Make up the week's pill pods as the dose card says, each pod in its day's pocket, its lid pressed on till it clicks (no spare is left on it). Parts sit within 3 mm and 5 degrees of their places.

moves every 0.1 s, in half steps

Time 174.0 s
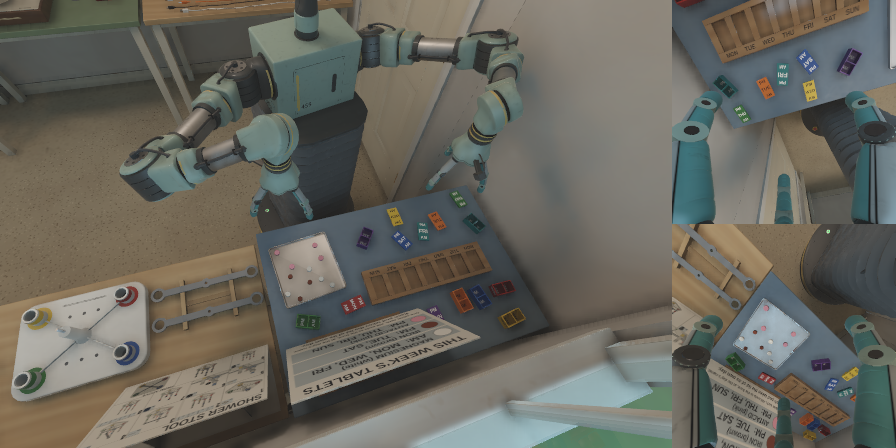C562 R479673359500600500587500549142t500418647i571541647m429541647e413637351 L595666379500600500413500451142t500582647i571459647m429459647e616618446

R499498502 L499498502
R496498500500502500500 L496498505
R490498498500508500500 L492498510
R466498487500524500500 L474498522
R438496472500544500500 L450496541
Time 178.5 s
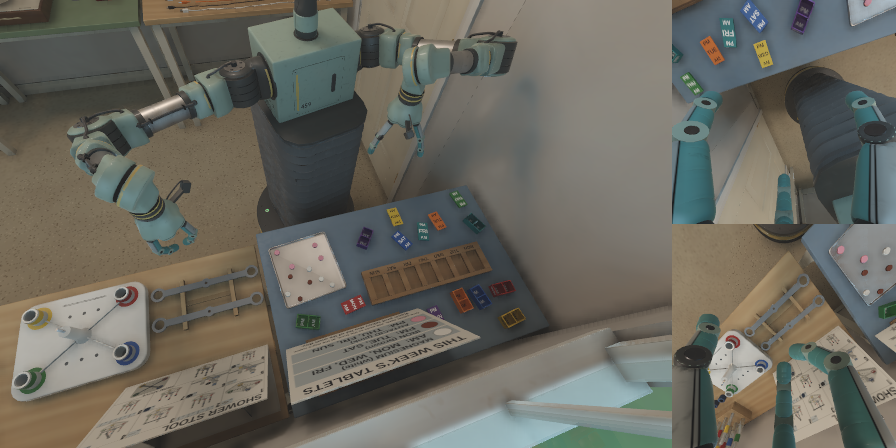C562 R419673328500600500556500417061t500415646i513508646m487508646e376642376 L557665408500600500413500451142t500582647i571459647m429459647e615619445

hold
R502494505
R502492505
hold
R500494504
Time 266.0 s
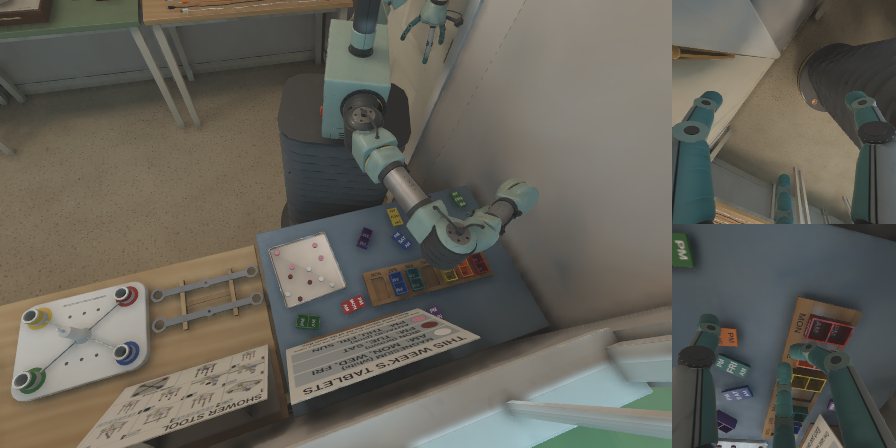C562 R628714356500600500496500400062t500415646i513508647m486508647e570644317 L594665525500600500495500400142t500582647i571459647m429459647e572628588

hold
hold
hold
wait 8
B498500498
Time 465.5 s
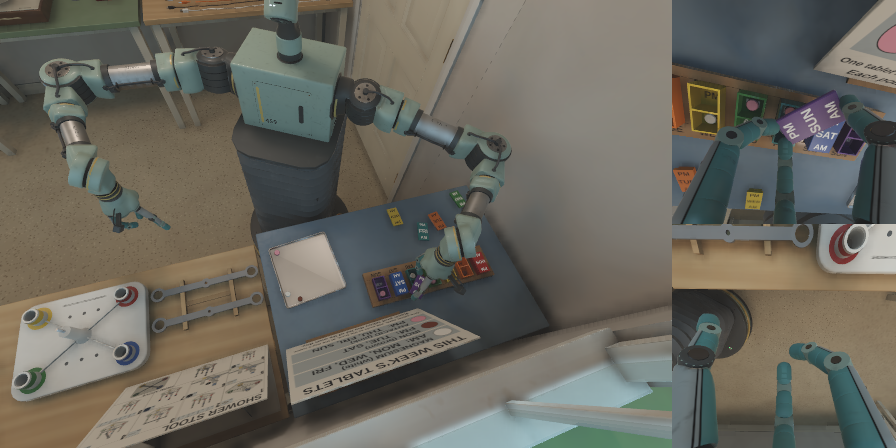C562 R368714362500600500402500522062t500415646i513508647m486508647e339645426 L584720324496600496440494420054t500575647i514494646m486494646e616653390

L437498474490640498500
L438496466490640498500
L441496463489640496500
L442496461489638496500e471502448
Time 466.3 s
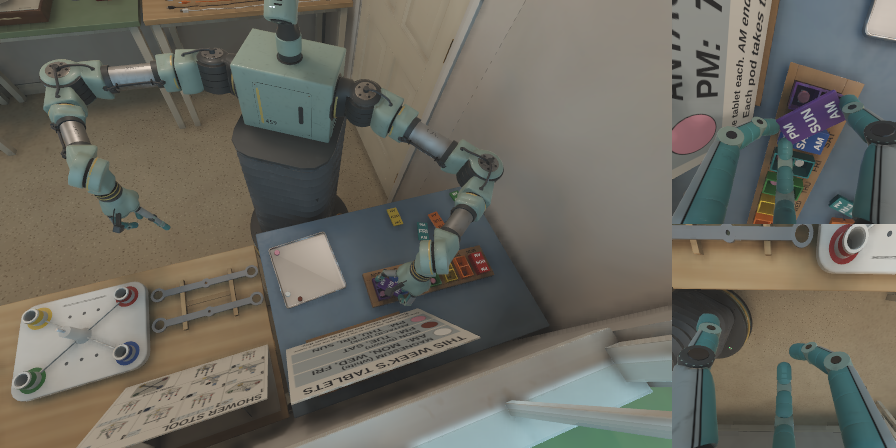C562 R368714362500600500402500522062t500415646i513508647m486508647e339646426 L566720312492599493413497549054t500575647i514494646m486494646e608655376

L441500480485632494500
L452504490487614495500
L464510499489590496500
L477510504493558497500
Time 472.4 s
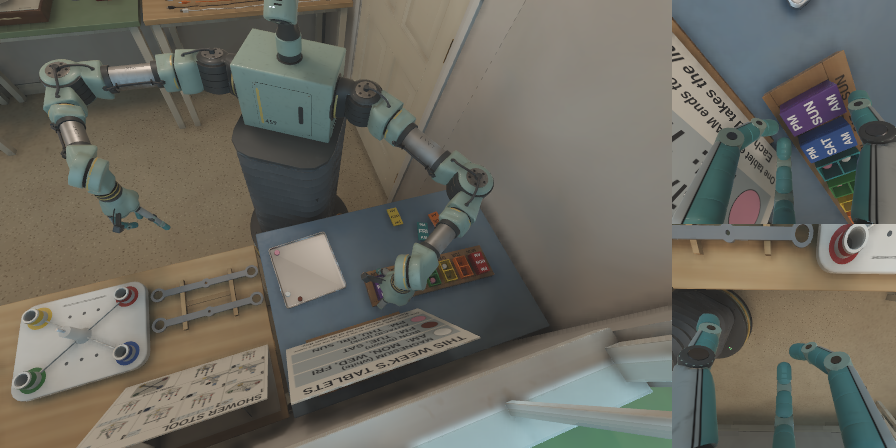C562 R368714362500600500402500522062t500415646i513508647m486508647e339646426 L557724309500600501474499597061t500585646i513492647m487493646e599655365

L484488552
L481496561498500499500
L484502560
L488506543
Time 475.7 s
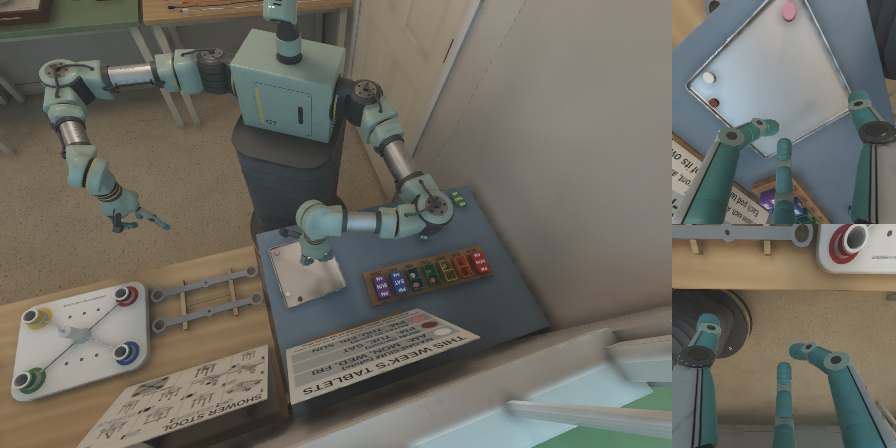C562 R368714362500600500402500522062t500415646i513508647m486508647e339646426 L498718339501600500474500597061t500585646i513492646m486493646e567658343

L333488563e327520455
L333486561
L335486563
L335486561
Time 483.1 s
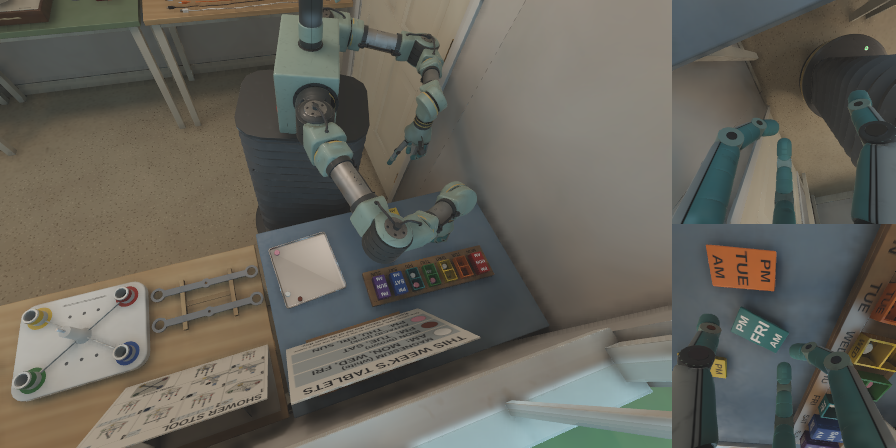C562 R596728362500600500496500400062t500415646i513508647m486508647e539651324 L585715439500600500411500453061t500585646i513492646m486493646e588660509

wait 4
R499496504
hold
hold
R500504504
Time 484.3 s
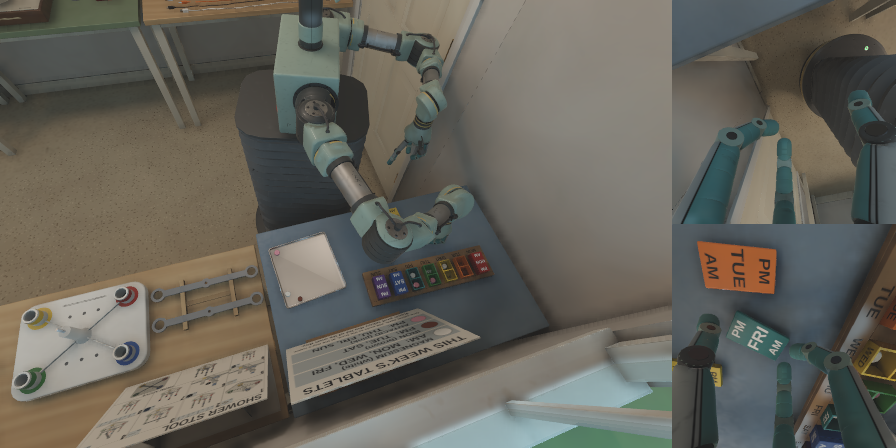C562 R596731362500600500497500400062t500415646i513508647m486508647e539653324 L585715439500600500411500453061t500585646i513492646m486493646e588660509

R499528502
R497516501
hold
hold
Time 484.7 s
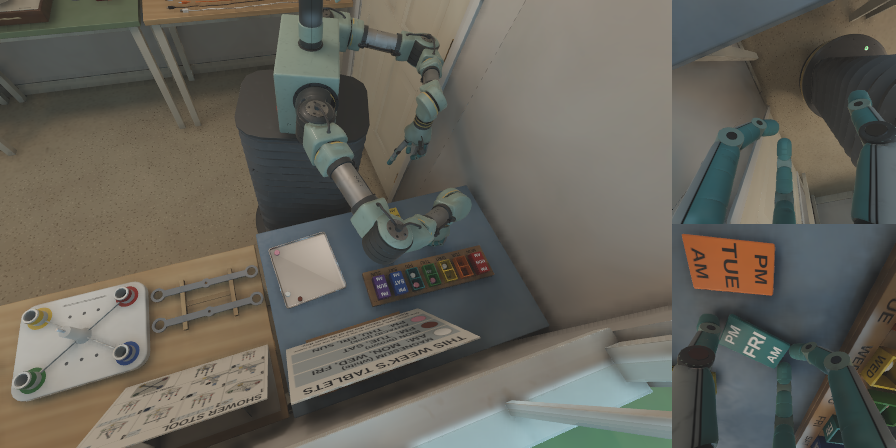C562 R596735362500600500497500400062t500415646i513508647m486508647e540654324 L585715439500600500411500453061t500585646i513492646m486493646e588660509

hold
Rt500505500
Rt500504499
Rt500506500
Rt500512500
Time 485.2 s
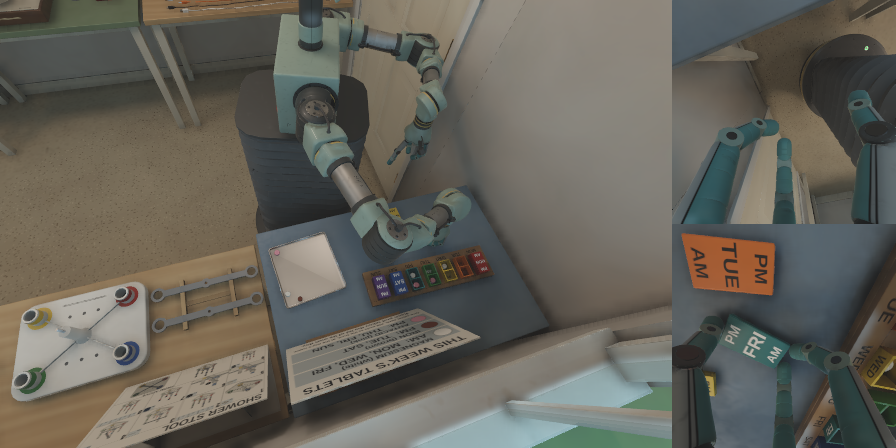C562 R596735362500600500497500400059t500420646i513508647m486508647e540654324 L585715439500600500411500453061t500585646i513492646m486493646e588660509

Rt500515501
Rt500514500
Rt500516499i500498499m501498500
Rt500517499i500494498m501495499
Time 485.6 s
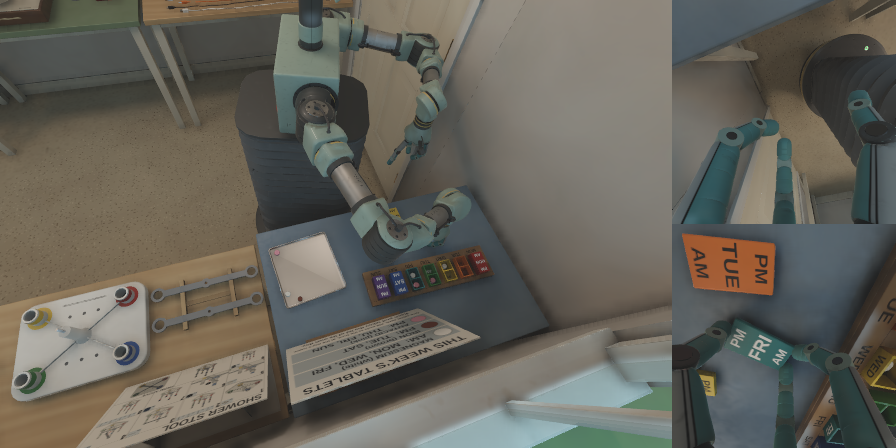C562 R596735362500600500497500400055t500430645i514512647m486511647e540654324 L585715439500600500411500453061t500585646i513492646m486493646e588660509

Rt500517501i500490498m501491499
Rt500515503i499486497m501486497
Rt500515506i498482496m501482496
Rt500514506i497480494m502481494
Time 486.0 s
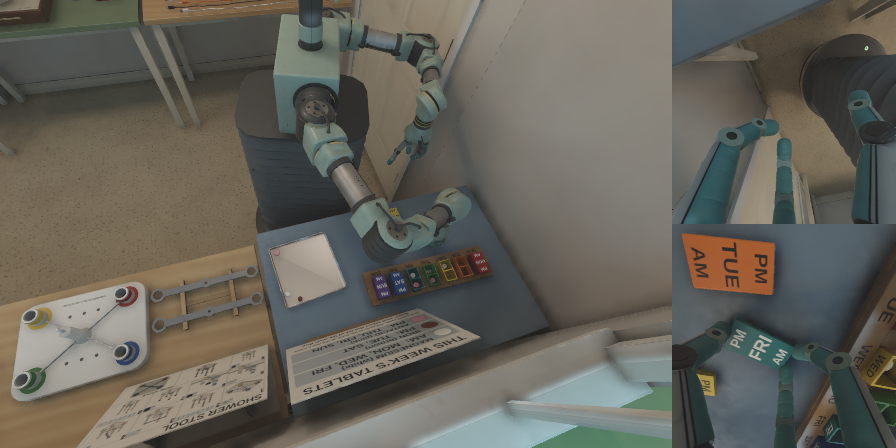C562 R596735362500600500497500400054t500429645i514509647m487509647e540654324 L585715439500600500411500453061t500585646i513492646m486493646e588660509

hold
hold
R499488504
R497474501
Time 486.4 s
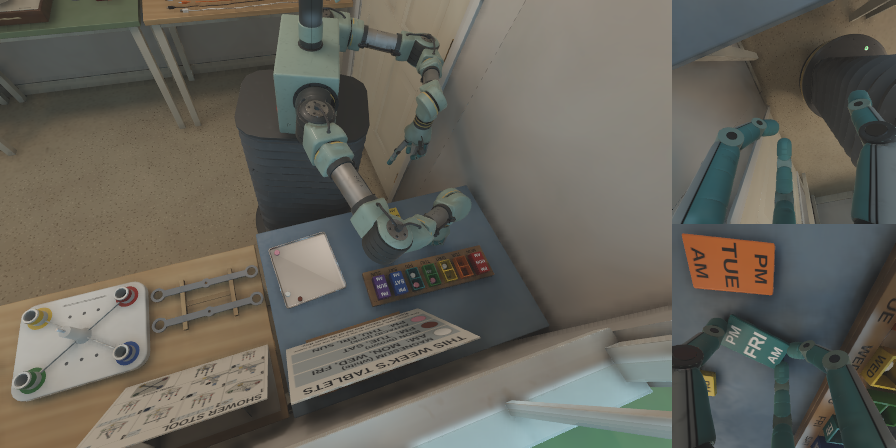C562 R596735362500600500497500400054t500424646i514504646m487504646e540654324 L585715439500600500411500453061t500585646i513492646m486493646e588660509

R496448499500510500500
R494426493500524500500
R487424484501554498500
R480436473503582499500
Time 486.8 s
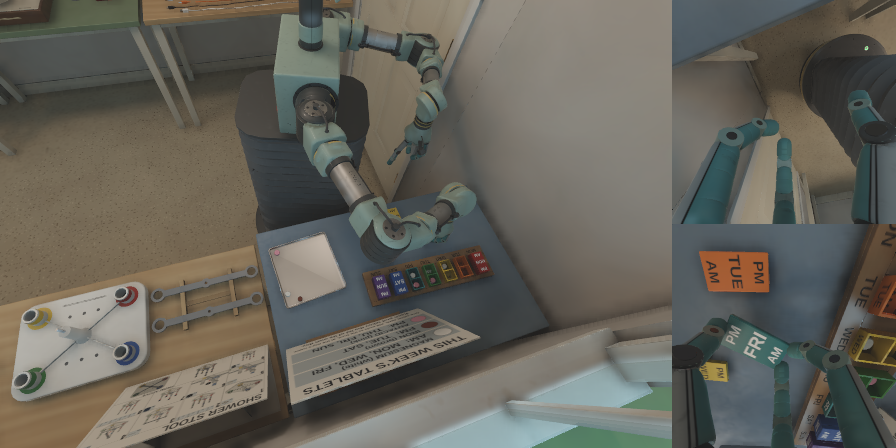C562 R596728361501600501490501401054t500424646i514504646m487504646e537651323 L585715439500600500411500453061t500585646i513492646m486493646e588660509

R473458464503608499500
R471478459505626498500
R468490456507636498500
R468496454507640498500
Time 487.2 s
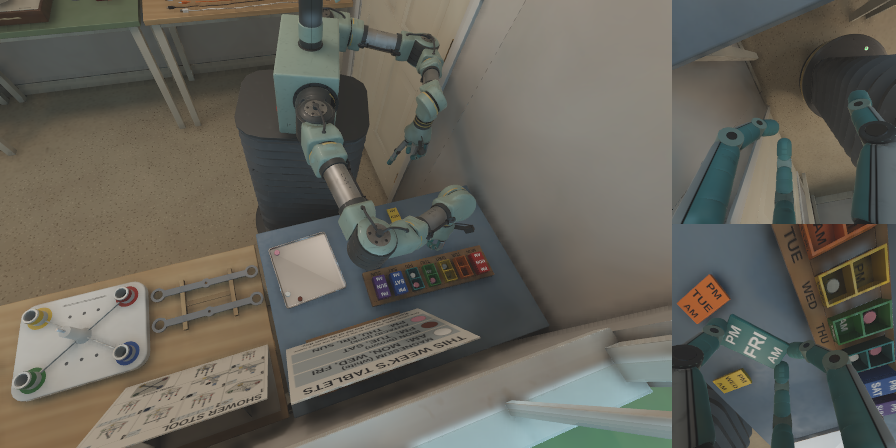C562 R591721355503600502430504429054t500424646i514504646m487504646e529651319 L585715439500600500411500453061t500585646i513492646m486493646e588660509

R468496454508640501500
R468496454510642502500
R468496454510642502500
R468498454512642502500
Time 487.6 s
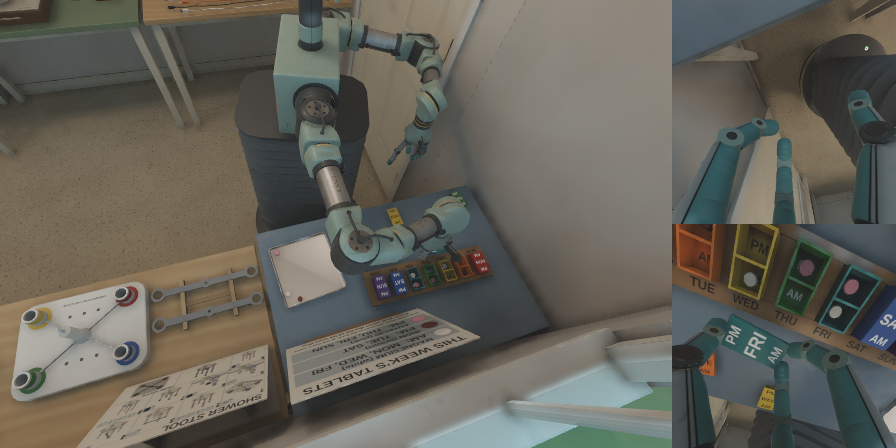C562 R587721347505600505400505499054t500424646i514504646m487504646e520652316 L585715439500600500411500453061t500585646i513492646m486493646e588660509

R468496454512640502500
R468496454514640503500
R468496456513636505500
R471498459513628505500
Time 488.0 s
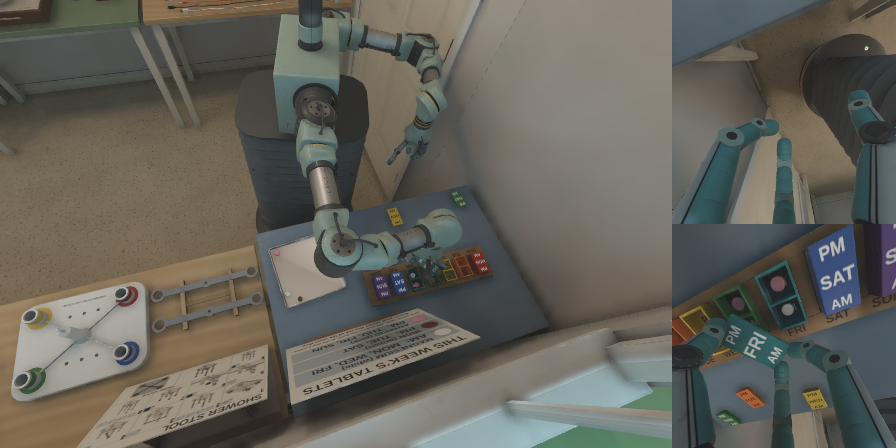C562 R582721339508599507428500569054t500424646i514504646m487504646e511652314 L585715439500600500411500453061t500585646i513492646m486493646e588660509

R476502467511604504500
R481506476509578504500
R489508485506548502500
R494506493
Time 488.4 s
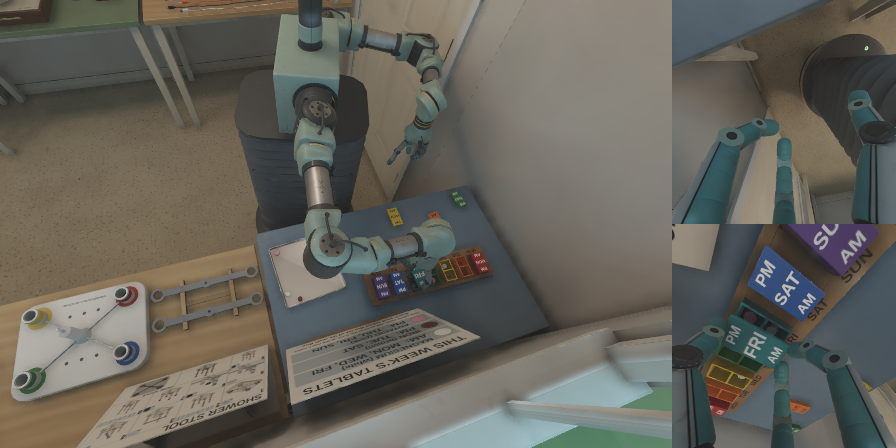C562 R579722335509599509470494595054t500424646i514504646m487504646e506651314 L585715439500600500411500453061t500585646i513492646m486493646e588660509

R496502499500510500500
hold
hold
hold
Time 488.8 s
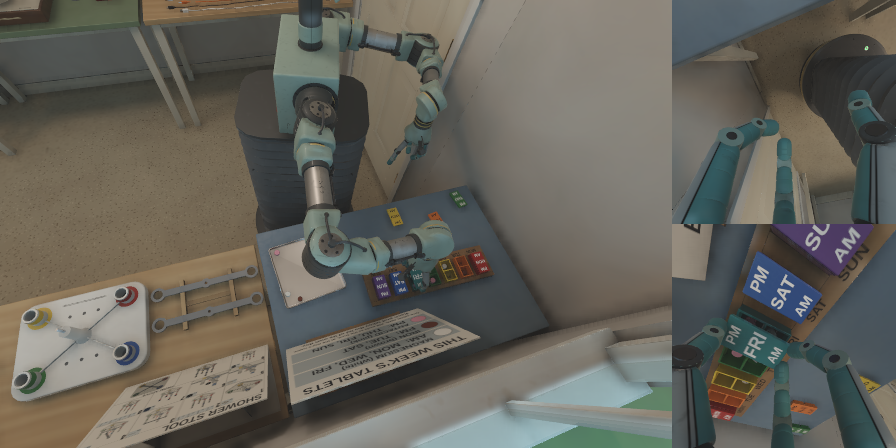C562 R579723334510599509474494596054t500424646i514504646m487504646e505651314 L585715439500600500411500453061t500585646i513492646m486493646e588660509

R496500505
R495504507497498501500
R495506507
R496506505
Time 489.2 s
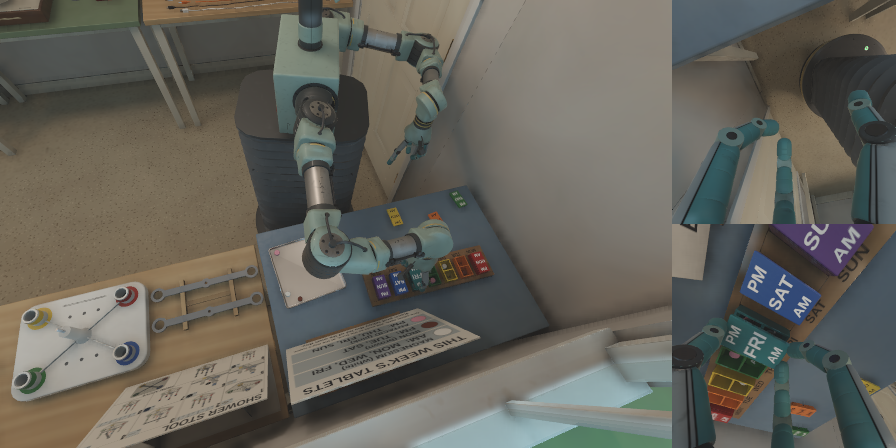C562 R579724335509599508473495596054t500424646i514504646m487504646e506651314 L585715439500600500411500453061t500585646i513492646m486493646e588660509

R497506503
R497506501
hold
R496502499
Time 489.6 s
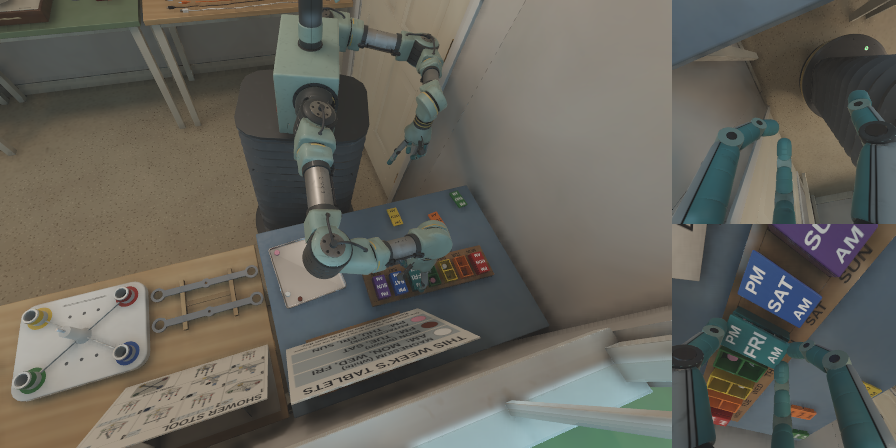C562 R579725335509599508473495596054t500424646i514504646m487504646e506651314 L585715439500600500411500453061t500585646i513492646m486493646e588660509

R496502499499500502500
R496502499497500503500
R499504502493500508500
R500504504489500513500
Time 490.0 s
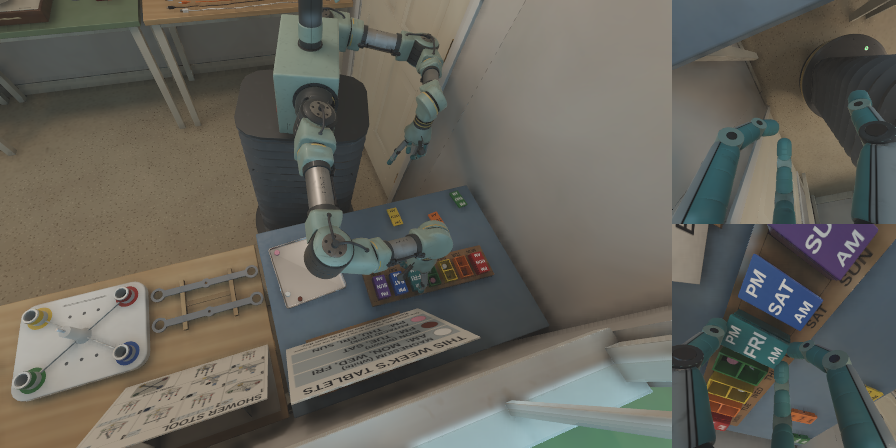C562 R578726334507600506473496596054t500424646i514504646m487504646e507652314 L585715439500600500411500453061t500585646i513492646m486493646e588660509

R502504507488500515500
R502502507489500513500
Rt500517499i500507501m500507501
R499500504496500505500i500510502m501510502
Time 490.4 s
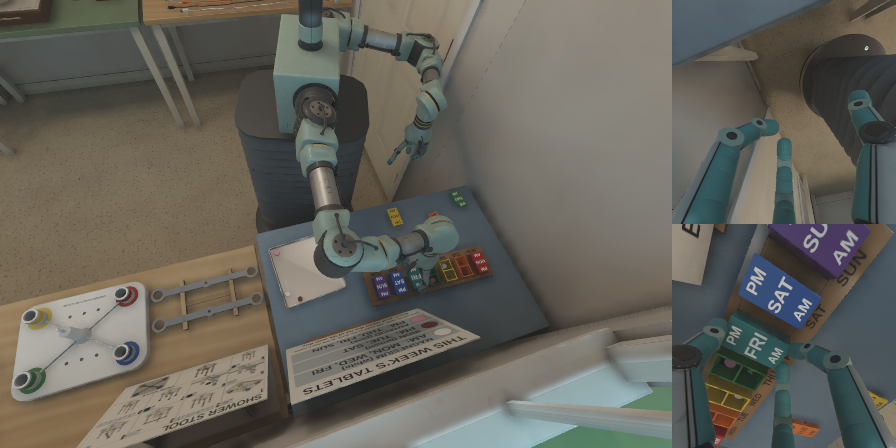C562 R579727334500600500473500596054t500426646i513508646m486508647e512653315 L585715439500600500411500453061t500585646i513492646m486493646e588660509

R499498502t500517499i500512502m501512502
Rt500520499i500506501m501506501
Rt500518502i500497501m500498500
Rt500514504i501488499m499490498
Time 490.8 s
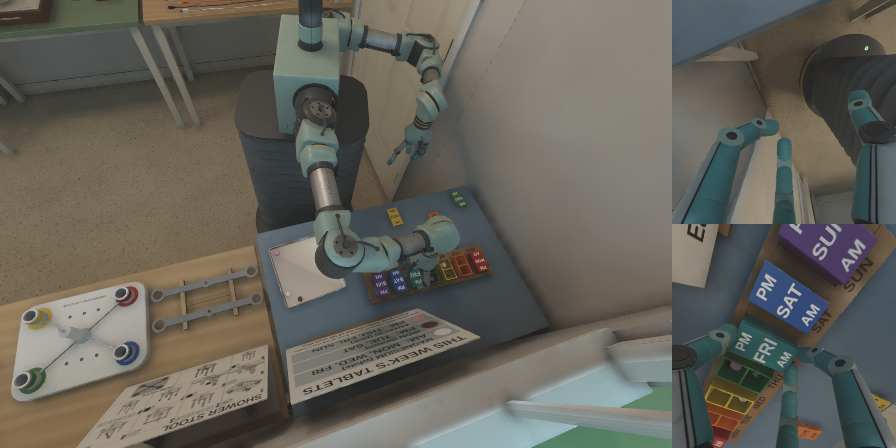C562 R579727334500600499474501596056t500436644i513518648m487517648e513653315 L585715439500600500411500454061t500585646i513492646m486493646e588660509

hold
Rt500498503i500484496m500484497
Rt500497502i499481494m500481496
Rt500496501i498480492m502481494
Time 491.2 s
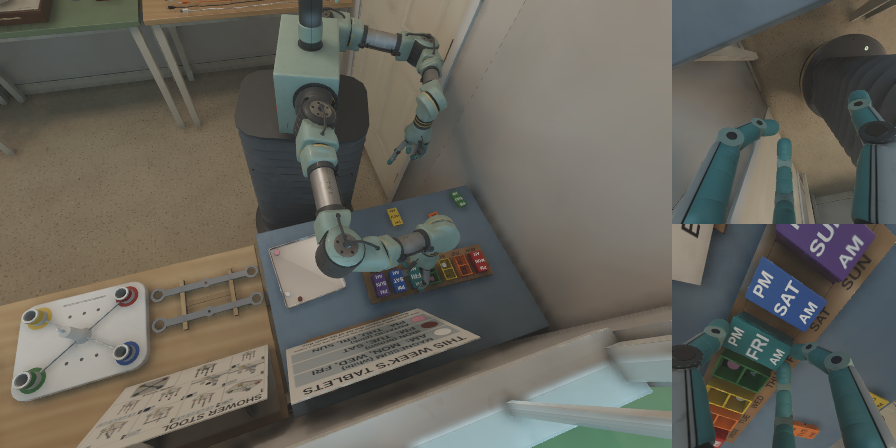C562 R579727335499600500473500596054t500424646i513506646m486506646e513653315 L585715439500600500411500453061t500585646i513492646m486493646e588660509

Rt500498501i498482493m501483494
Rt500507505i498486495m501487496
Rt500514507i498492499m501494499
Rt500514507i499501502m501503502
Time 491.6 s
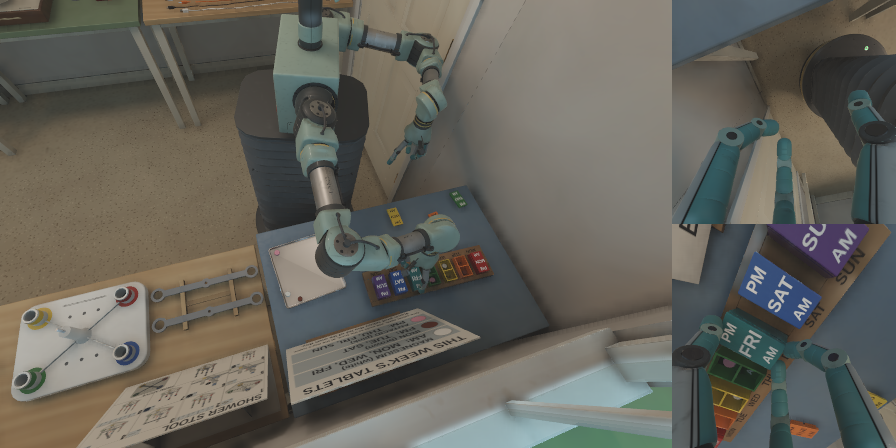C562 R579727335499600500473500596056t500418647i513500644m487500644e513653315 L585715439500600500411500453061t500585646i513492646m486493646e588660509

Rt500514506i499507504m501510503
Rt500507503i499512504m500515503
Rt500496499i500513503m499515502
Rt500486494i501499498m499498499
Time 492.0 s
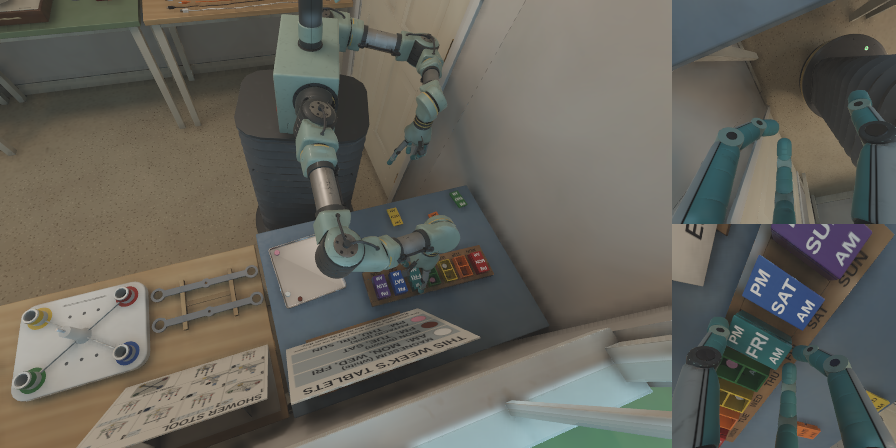C562 R579727334499600500473500596064t500421649i512515649m487517648e513653315 L585715439500600500411500454061t500585646i513492646m486493646e588660509

Rt500477488i501495498
Rt500489494
Rt500502500
Rt500510505
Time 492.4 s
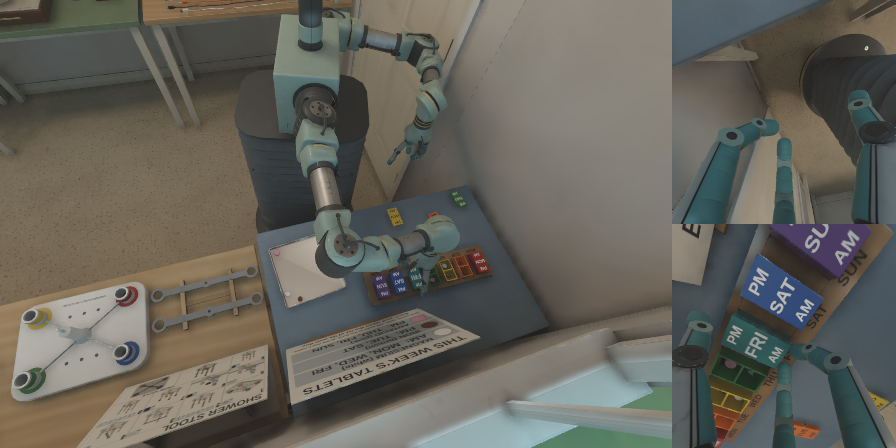C562 R579727335499600500473500596067t500408642i513508647m486508647e513653315 L585715439500600500411500453061t500585646i513492646m486493646e588660509

hold
hold
R498498506
R496496509
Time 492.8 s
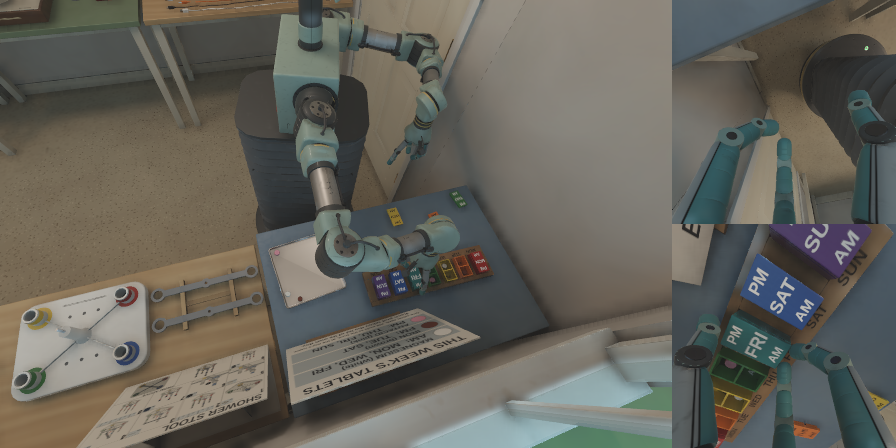C562 R579727335499600500473500596062t500415646i513508647m486508647e513653315 L585715439500600500411500453061t500585646i513492646m486493646e588660509

R496490509
R495482507
R497476501
R500474496
